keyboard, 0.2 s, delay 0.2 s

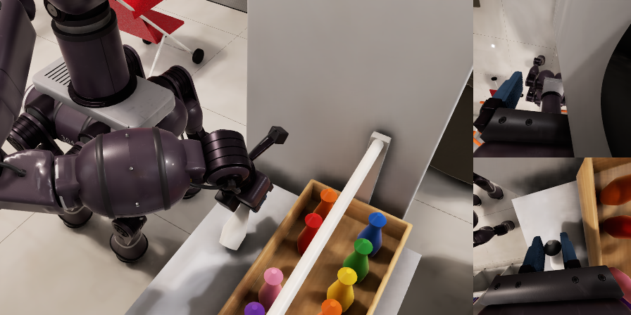R 16 654 501, 23 93 30, 80 0 -60, 29. L 63 434 843, 0 100 0, -54 0 -84, 94. Camera 731, -1 74 67, 100 1 0

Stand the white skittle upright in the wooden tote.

R> a13 r7 s17 i2 l1 x1
